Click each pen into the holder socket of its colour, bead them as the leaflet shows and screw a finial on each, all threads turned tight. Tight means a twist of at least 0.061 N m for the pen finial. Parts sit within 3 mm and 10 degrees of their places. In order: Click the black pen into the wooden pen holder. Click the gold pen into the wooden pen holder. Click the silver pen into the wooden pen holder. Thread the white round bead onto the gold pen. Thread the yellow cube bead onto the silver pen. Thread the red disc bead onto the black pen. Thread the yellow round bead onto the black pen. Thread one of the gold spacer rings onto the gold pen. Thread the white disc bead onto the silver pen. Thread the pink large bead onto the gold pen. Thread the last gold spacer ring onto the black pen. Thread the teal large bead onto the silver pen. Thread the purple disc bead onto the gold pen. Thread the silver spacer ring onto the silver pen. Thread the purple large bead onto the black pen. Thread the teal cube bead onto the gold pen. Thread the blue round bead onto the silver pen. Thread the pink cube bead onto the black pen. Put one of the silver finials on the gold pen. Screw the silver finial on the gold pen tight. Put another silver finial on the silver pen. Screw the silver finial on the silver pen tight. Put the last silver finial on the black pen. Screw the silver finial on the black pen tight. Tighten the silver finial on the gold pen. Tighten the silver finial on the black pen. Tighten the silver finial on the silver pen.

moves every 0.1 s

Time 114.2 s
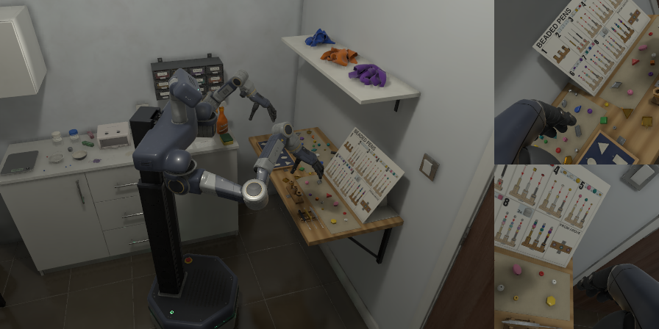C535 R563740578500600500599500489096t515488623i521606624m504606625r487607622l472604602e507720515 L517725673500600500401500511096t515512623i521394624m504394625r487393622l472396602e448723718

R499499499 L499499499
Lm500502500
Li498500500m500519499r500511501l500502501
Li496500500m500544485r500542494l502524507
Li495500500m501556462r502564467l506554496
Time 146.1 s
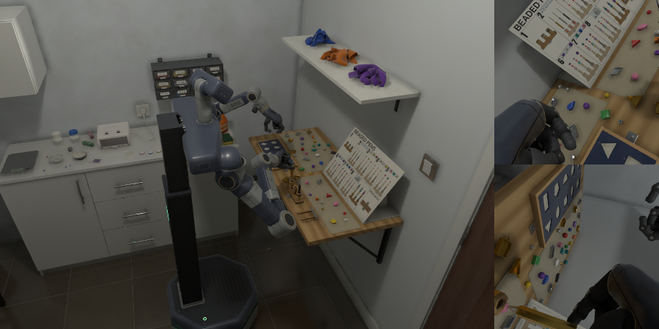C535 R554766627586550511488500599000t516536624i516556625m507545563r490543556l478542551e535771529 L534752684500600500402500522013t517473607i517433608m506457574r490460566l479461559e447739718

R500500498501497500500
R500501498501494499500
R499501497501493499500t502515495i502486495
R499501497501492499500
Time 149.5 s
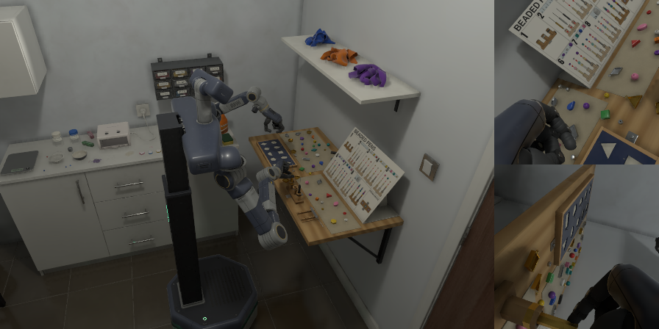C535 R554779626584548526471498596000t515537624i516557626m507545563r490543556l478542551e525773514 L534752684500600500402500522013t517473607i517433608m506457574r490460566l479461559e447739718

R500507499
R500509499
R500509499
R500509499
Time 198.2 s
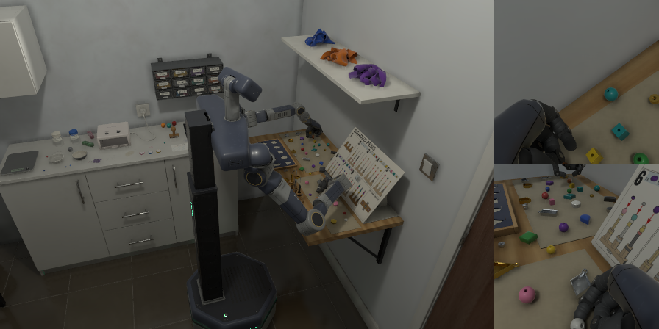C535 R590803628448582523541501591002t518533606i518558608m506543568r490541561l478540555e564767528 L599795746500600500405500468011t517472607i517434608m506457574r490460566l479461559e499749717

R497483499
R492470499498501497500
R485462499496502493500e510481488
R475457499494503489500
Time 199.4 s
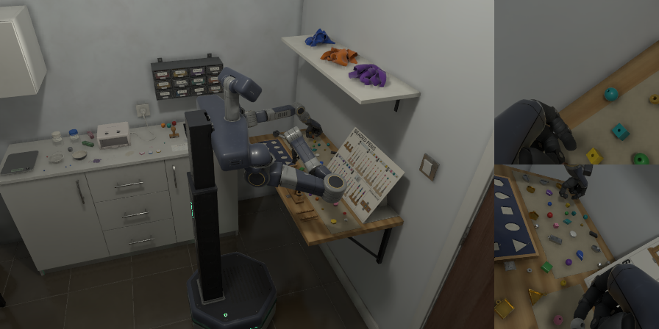C535 R558759627498600501554500584002t518534606i518558608m506543568r490541561l479540555e583729536 L599795746500600500405500468011t517472607i517434608m506457574r490460566l479461559e499749718

R481501499497501496500
R491503498
hold
hold
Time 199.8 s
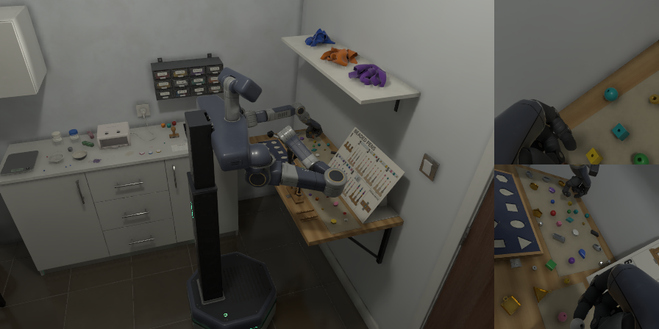C535 R555760627500600499555501584002t517533607i519558608m506543568r490541561l479540555e584726541 L599795746500600500405500468011t517472607i517434608m506457574r490460566l479461559e499749718

R499500499
hold
R500501499
R501502498
R502502497
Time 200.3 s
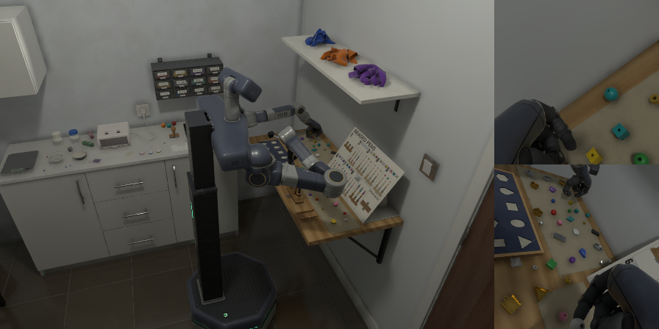C535 R556761627500600499555501584002t517533607i519558608m506543568r490541561l479540555e584727541 L599795746500600500405500468011t517472607i517434608m506457574r490460566l479461559e499749718

R502501497
hold
hold
hold
R500502499
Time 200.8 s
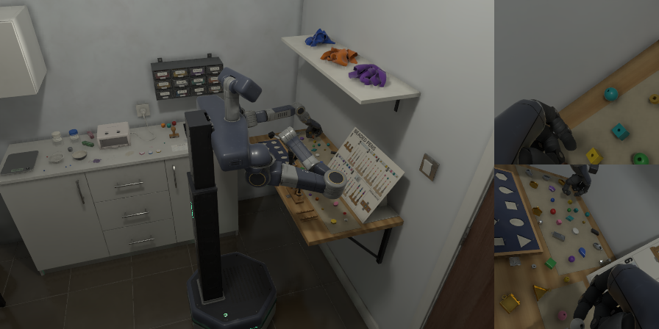C535 R556761626500600499555501584002t517533607i519558608m506543568r490541561l479540555e584728540 L599795746500600500405500468011t517472607i517434608m506457574r490460566l479461559e499749718

R500505499
R500506499
R499505498
R499504498
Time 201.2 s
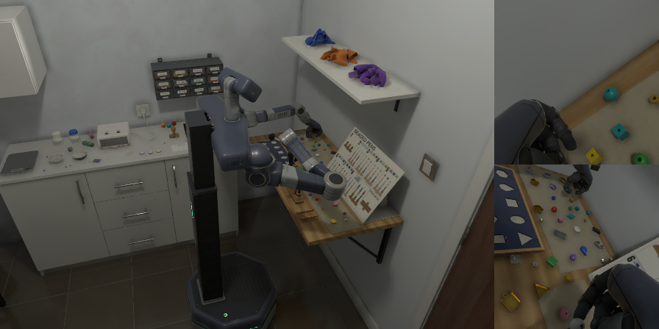C535 R556763626499600499555501584002t517533607i519558608m506543568r490541561l479540555e584729539 L599795746500600500405500468011t517472607i517434608m506457574r490460566l479461559e499749718

R499503499
R499503499
R499504499
R500506500
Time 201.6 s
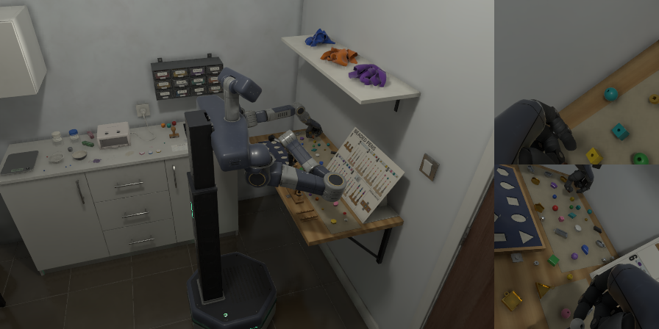C535 R556765626500600499555501584002t518533607i519558608m506543568r490541561l479540555e584730539 L599795746500600500405500468011t517472607i517434608m506457574r490460566l479461559e499749718

R500508500
R500511500
R500514499
R500515499e498506496
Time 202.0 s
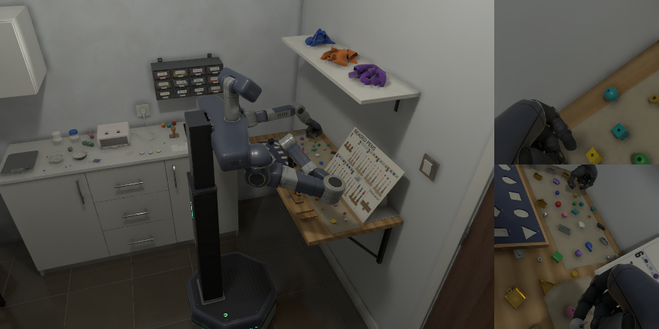C535 R556771627500600499555501584002t518533607i519558608m506543568r490541561l479540555e583733539 L599795746500600500405500468011t517472607i517434608m506457574r490460566l479461559e499749718

R500517499
R500518499
R499517499
R499512499
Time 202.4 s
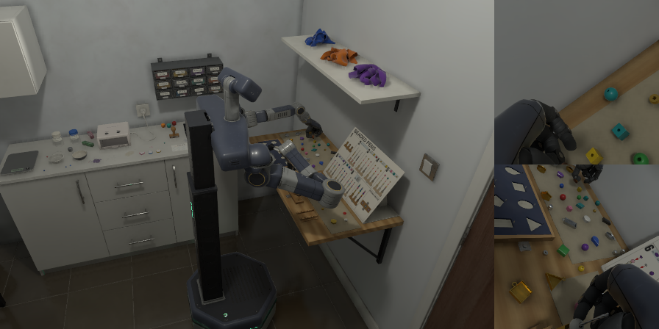C535 R556778627499600499555501584002t518533607i519558608m506543568r490541561l479540555e582737537 L599795746500600500405500468011t517472607i517434608m506457574r490460566l479461559e499749717

R500508499
hold
hold
hold
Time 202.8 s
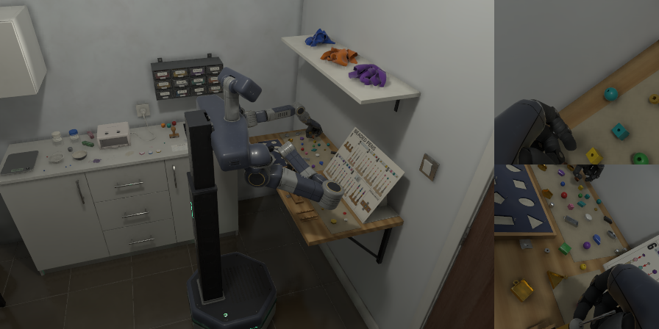C535 R556779627500600499555501584002t518533607i519558608m506543568r490541561l479540555e582738537 L599795745500600500405500468011t517472607i517434608m506457574r490460566l479461559e499749717

Rt500501499i500499500
Rt500501500i500499500
Rt500498500i500502500
Rt500496501i500503499
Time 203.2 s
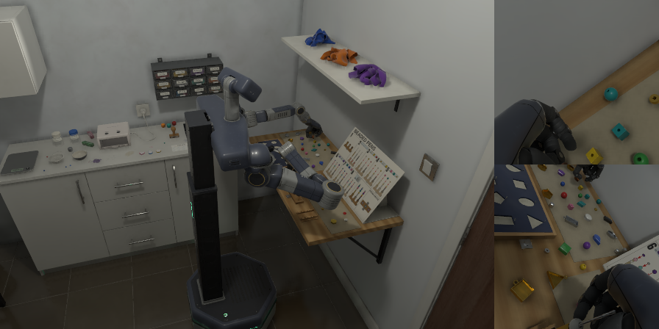C535 R556779627500600499555501584004t518532607i519559608m506543568r490541561l479540555e582738537 L599795746500600500405500468011t517472607i517434608m506457574r490460566l479461559e499749718

Rt500495501i500504500
R499500499t499494501i499507500m500500502r500500501l500500501
Rt500498499m500500504r500500502l500500502
Rt500500499m500500504
